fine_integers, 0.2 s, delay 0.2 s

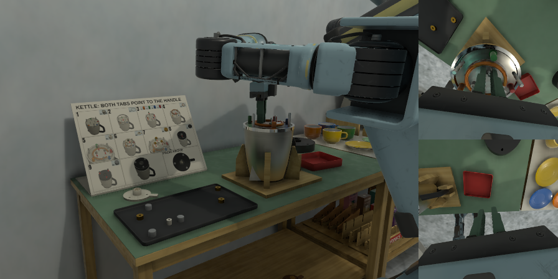R 393 -329 297, -1 0 -100, 1 -100 0, 16. L 476 10 209, -1 0 -100, 35 -94 0, 12. Base. Camera -159 874 395, 69 -68 -23, -70 -71 0
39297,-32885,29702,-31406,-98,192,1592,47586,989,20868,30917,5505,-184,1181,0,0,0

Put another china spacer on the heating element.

39303,-32897,29670,-31407,-98,193,1592,47591,979,20863,30919,5501,-188,2726,-2,0,0
